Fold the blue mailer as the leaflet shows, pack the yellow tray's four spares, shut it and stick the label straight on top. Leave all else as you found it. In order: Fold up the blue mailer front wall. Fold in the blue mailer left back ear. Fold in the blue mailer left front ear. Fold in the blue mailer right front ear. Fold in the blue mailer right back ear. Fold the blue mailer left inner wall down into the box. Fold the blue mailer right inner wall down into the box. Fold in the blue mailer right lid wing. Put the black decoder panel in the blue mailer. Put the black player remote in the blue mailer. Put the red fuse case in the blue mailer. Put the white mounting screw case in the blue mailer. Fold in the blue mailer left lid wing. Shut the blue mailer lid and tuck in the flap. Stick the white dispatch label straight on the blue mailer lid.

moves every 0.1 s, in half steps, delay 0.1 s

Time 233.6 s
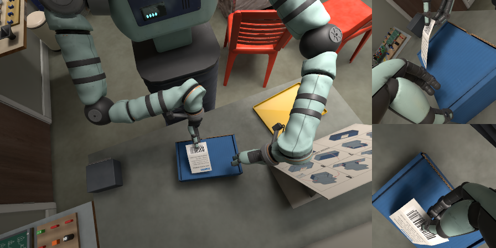C568 R495663293513542410493591541000t513535605i518545605m503543605e422621314 L534667280500600500599500514033t513483604i518438605m503438605e579603346

R528500503
R517498503
R506498503500500500500
hold
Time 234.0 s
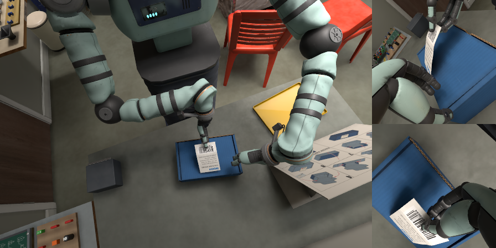C568 R502663294512542410494591542000t513535605i518545605m503543605e429621314 L534667280500600500599500514033t513483604i518438605m503438605e579603346

hold
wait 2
R497498500
R494498500
hold
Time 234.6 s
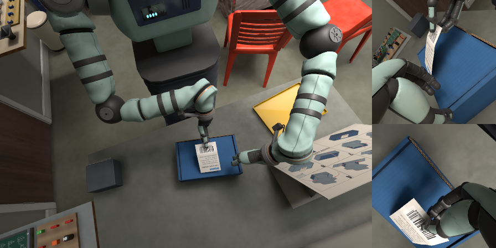C568 R502664294512542410494591542000t513535605i518545605m503543605e429621314 L534667280500600500599500514033t513483604i518438605m503438605e579603346

hold
R499496501
hold
R500504506500500506500
R500516511498500518500
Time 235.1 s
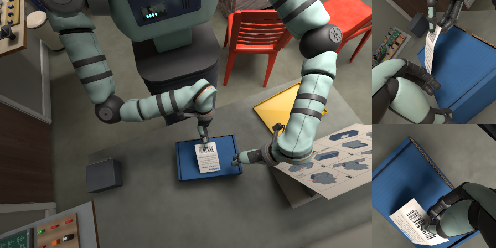C568 R501663293512542410494591542000t513535605i518545605m503543605e429621314 L534667280500600500599500514033t513483604i518438605m503438605e579603346

R500522511500500520500 L491498503
R500524508504500510500 L482500504
R497524508508500503500 L463502505
R497522508511500500500 L442504507
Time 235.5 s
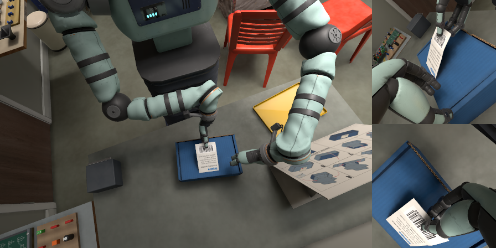C568 R502669295507544411484589543000t513535605i518545605m503543605e434622316 L532667280500600500599500514033t513483604i518438605m503438605e579603346

R496518507514498500500 L426506508500502500500
R497516506514500500500 L419508509
R496516504513500502500 L419510509500502500500
R497512503510500502500 L424510508
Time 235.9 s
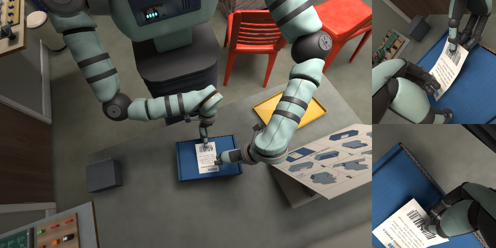C568 R501674297507553415483584551000t513535605i518545605m503543605e434622317 L518670281500600500599500513033t513483604i518438605m503438605e573606343

R499508501508500500500 L436514507499502499500
R500506503 L456518507e470506487
R499504504500500500500 L474520505500502500500
L489520503
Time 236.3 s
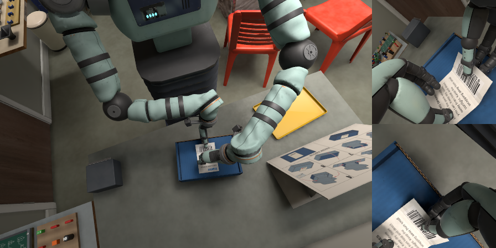C568 R501677297507558419483581556000t513535605i518545605m503543605e434623317 L504674282501600500599499511033t513483604i518438605m503438605e566608340

L497518503
L500512503
R499496501 L500508503
L499508501
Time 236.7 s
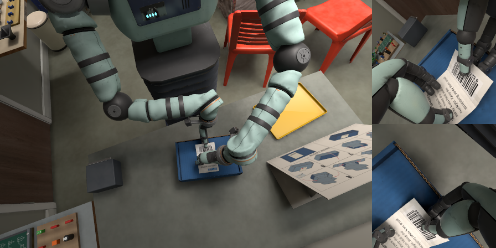C568 R501677297507558419482581556000t513535605i518545605m503543605e434623317 L503678282500600501599500511033t513483604i518438605m503438605e563610340

L501512501m500499501
L501516501
L501518501i500499501
Lt500500501i500498501m500497502
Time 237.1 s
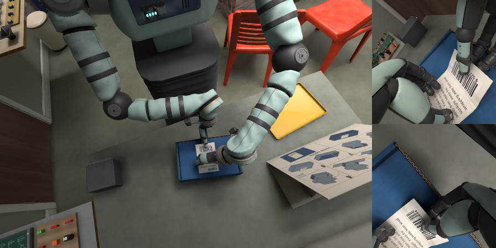C568 R501677297507557418483581556000t513535605i518545605m503543605e434622317 L502678282500600500599500511033t513484604i518439605m504439604e562610340

R500496500t500504498i500498499m500499499
R500490500t500501500i500501500m500499500 Li500497501m500496502
R499486501t500499500m500501500
R499486504t500498500i500501500m500501500 Lt499500500m499495502
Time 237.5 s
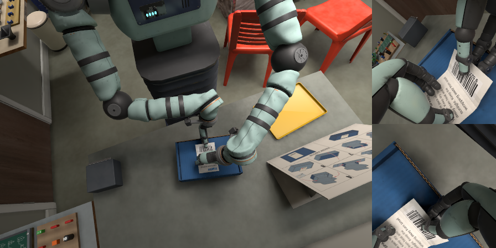C568 R501677297507557418483581556000t513534605i518545605m503544605e434622317 L502678282500600500599500511032t513484605i518439605m504439605e562610340

R499488507t500497500i500502500m500502499 Li500497501
R497488508t500496500i500502499m500502499 Li499496501m499495502
R497490511t500491500i500508499m500508499 Lm499495502
R498490516i500509499m501508499
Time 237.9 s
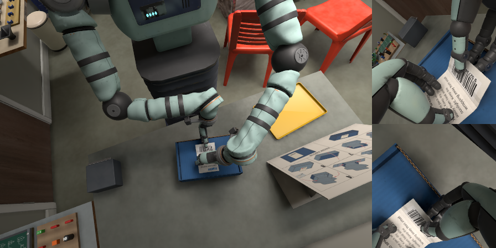C568 R501675297507557418482581556004t513532605i518550606m503548606e434622317 L503678282499600500599501511033t513484604i518439605m503439605e562610340

R497490520i500507499m501507499 Lm499495502
R496492527i500504499m501503499 L501520501
R495492532m501501499 Lt498500501i499495501m500494503
R495490532i500499500m500498500
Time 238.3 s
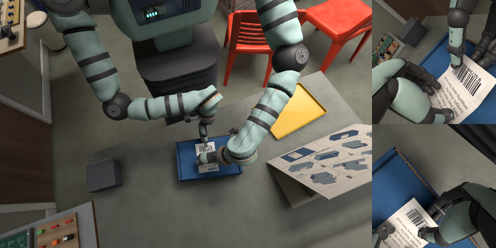C568 R501674300507557418483581555021t513525605i518559605m504557605e433623317 L503678282499600500599501510033t514484604i518438605m503438605e562610340

R497494517i500496501
Ri500495501m499497501 Lt498501500
Ri500496500
Rm500499500
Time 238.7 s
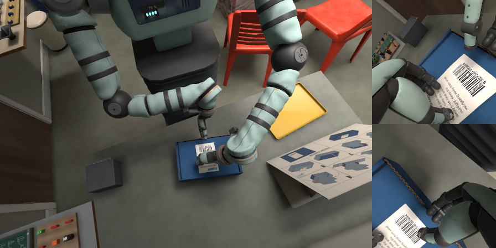C568 R500673305507557418483581556019t513524605i518556606m504555605e433624319 L503678282499600500599501511033t513483605i517437606m503438605e562610340

hold
Li500496500
Lt497501499m501494502
R499500496
hold
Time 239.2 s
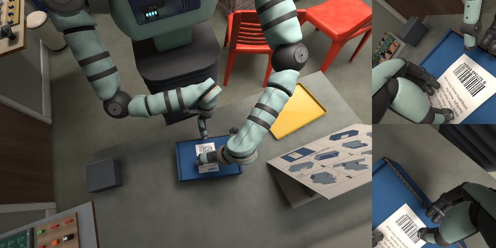C568 R500673305507557418483581556017t513524605i518554605m503554605e433624319 L503678282499600500599501511034t513484604i517436605m503438605e562610340

Li500498500
hold
Lt499500501
Rt500498500i500503500m500503500 L501516504t500498500i500501500m500499501
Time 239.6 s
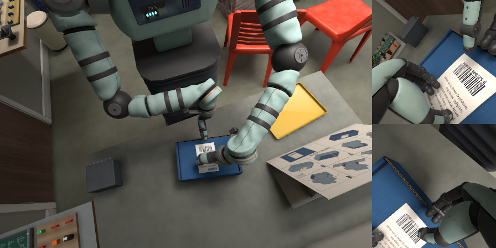C568 R501673304507557418483581556017t513524605i518554605m503554605e433624319 L503678282499600499599501511035t512484604i518436605m503438605e562611340

R493494499t500494500i500506500m500506500 L501502504t501493499i500504499m500501500
R484488501t500498500i500502500m500502500 L501488501t501489498i500507499m500503500
R469482503t500494500i500506500m500506500 L503482489
R456476504t500490500i500510500m500510500 L502482479t500505501i500498501m500499500
